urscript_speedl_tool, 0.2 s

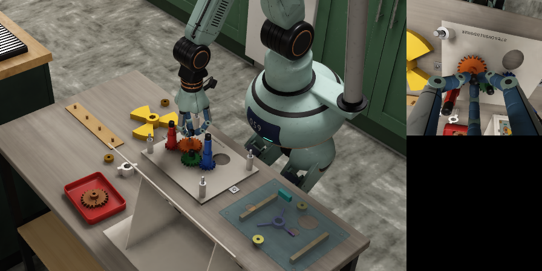R -12 1051 1334, 1 100 1, 35 0 -94, 12, tips 0 -15 145, 12 7 145, -12 7 145. Base. Camera 1115, 1 63 78, 100 -2 0

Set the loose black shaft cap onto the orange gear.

speedl(in_tool([-0.026, -0.010, 0.009, 0.00, -0.01, 0.02]), a=5)
rq_move(255)
set_thumb([0.000, 0.000, 0.000])
set_index([0.000, 0.000, 0.000])
set_middle([0.000, 0.000, 0.000])
set_base([0.000, 0.000, 0.00])
